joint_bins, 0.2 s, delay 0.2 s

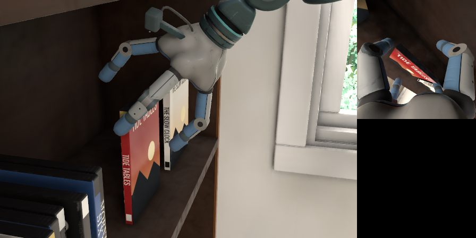R joints 15 -91 4 101 25 34 99, 458 397 173, 48 48 -73, 71 -71 0, 145, tips 0 -81 157, 75 0 158, 0 83 157, -75 0 158. Torso joints 419. Camera -116 663 387, 81 -47 -35, -50 -87 0

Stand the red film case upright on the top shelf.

135 102 108 155 144 117 135 249 128 129 127 128 128 128 128 128 128 128 128 128 128
